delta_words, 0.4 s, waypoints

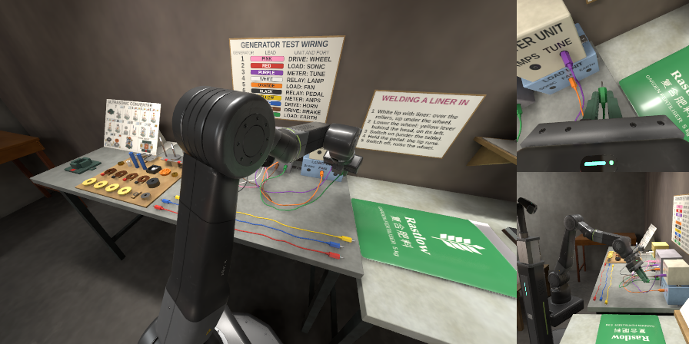R 319 371 543, 40 79 47, 76 0 -65, 15. Base. Head -42 34. Camera 500, 0 57 82, 100 0 0

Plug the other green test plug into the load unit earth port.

R right 15 down 59 away 38 ccw 16 close 15 B500500500
